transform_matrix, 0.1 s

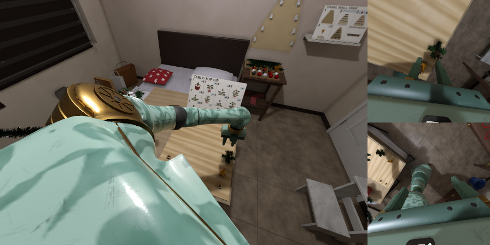R 338 -236 650, 0 0 -100, 0 -100 0, 110. L 483 264 196, -1 -1 -100, 74 -68 0, 35. Base. Head 56 49. Camera 60 65 820, 37 55 -75, 83 -56 0
right matrix: 1.000 0.001 -0.003 0.338 0.001 -1.000 -0.001 -0.236 -0.003 0.001 -1.000 0.650; gripper: 0.110
left matrix: 0.675 0.737 -0.013 0.483 0.737 -0.676 -0.011 0.264 -0.017 -0.002 -1.000 0.196; gripper: 0.035
base: 0.000 0.000 0.000
head: 0.982 0.847

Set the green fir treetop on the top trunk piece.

right matrix: 1.000 0.001 -0.004 0.338 0.001 -1.000 0.000 -0.235 -0.004 0.000 -1.000 0.650
left matrix: 0.743 0.669 0.006 0.502 0.669 -0.743 -0.011 0.242 -0.003 0.012 -1.000 0.163
